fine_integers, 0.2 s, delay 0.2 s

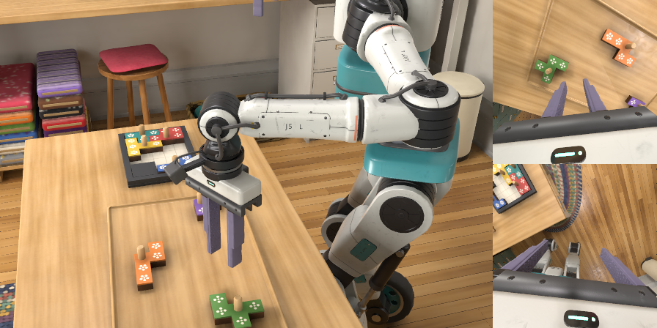R 358 -105 291, 0 0 -100, 0 -100 0, 128. L 210 608 85, 0 0 -100, 90 -43 0, 40. Base. Camera -88 1368 767, 27 -80 -53, -95 -32 0
35792,-10451,29103,-31385,-8,-13,12800,21039,60753,8506,26537,16728,-23,3970,0,0,0

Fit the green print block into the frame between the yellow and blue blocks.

35790,-10453,29057,-31394,-6,-11,12800,16910,66275,7557,26592,16771,-21,3970,-8,-6,-1
